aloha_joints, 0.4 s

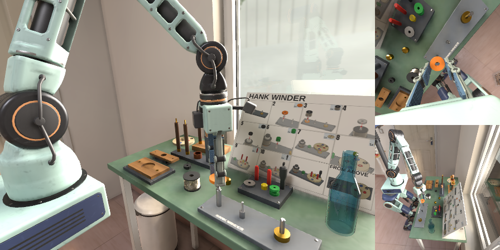R joints 0 21 -43 125 22 41 -13, 331 -230 892, 1 0 -100, -70 -71 -1, 42. Torso joints 311. Base. Camera -71 -485 1157, 73 62 -27, 63 -77 -8
[-0.005, 0.359, -0.751, 2.189, 0.382, 0.715, -0.224, 0.31, 0.311, 0.000, 0.000, 0.000]

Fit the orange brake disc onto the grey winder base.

[0.029, 0.400, -0.713, 2.200, 0.431, 0.670, -0.263, 0.28, 0.311, 0.000, 0.000, 0.000]
